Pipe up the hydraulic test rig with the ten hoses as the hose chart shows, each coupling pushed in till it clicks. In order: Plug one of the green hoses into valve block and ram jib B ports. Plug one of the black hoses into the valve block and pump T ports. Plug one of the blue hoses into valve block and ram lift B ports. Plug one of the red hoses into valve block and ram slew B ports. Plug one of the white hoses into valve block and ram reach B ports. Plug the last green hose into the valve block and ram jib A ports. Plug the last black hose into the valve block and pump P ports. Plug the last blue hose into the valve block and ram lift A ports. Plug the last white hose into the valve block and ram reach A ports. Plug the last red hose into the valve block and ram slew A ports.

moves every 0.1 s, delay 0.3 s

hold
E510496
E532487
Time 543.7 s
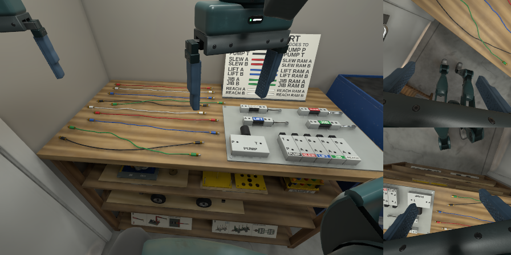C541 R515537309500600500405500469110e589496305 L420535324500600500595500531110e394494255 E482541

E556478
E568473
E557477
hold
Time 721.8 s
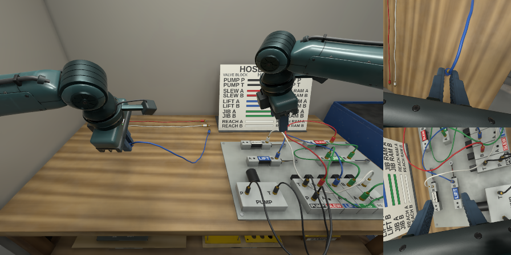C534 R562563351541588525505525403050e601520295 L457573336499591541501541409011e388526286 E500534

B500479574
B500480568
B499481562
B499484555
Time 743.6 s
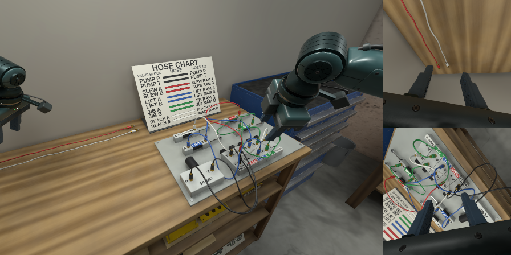C534 R550564343500591541501541409050e615530285 L353577350445584500504503400050e378533275 E500534

L453521491499501514500
L454523492499501513500e498509497
L457527492499501512500e500511501
L462529492500501511500e500514503
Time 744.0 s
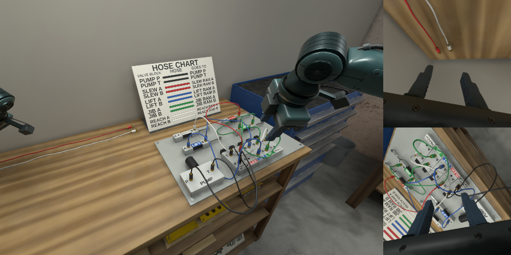C534 R550564343500591541501541409050e615530285 L332586345429571500502501400050e375538271 E500534

L474528495500501508500e502512504
L486523498500501504500
L496513500
hold
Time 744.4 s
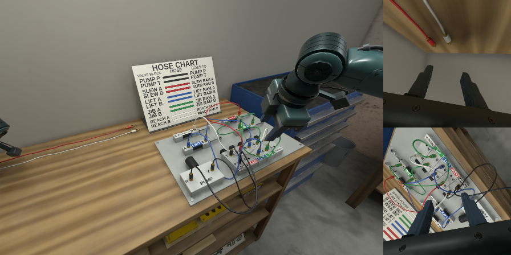C534 R550564343500591541501541409050e615530285 L316598342419559500500500400050e376543272 E500534

hold
hold
L500509506501500501478
L501517511
L502522509
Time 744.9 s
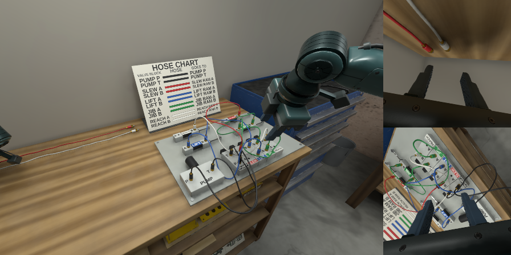C534 R550564343500591541501541409050e615530285 L314601342418558500500500400050e376544273 E500534

L501522505
L500518502
L501512501
L501506501
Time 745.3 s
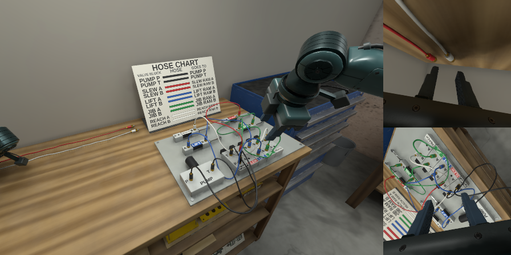C534 R550564343500591541501541409050e615530285 L315608345418557500500500400028e379548278 E500534

L500502500
hold
hold
L500502500
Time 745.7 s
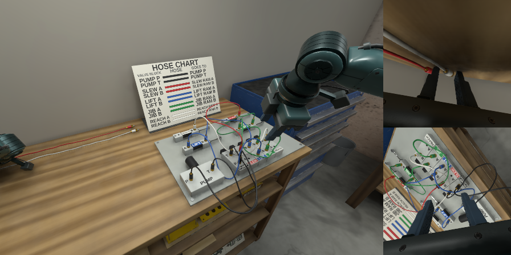C534 R550564343500591541501541409050e615530285 L315613346418557500500500400028e381551280 E500534

L500504500
hold
hold
L500503500
L500502500500500499472
